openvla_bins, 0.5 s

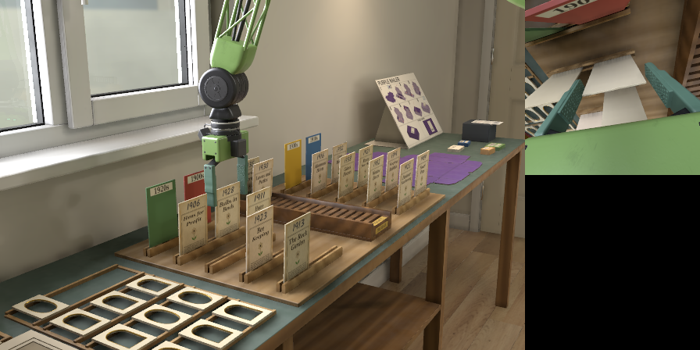R -79 44 1368, 2 97 24, 56 -21 80, 104. Camera 489, -2 -97 -24

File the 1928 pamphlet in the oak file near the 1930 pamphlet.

128 128 128 128 128 128 213
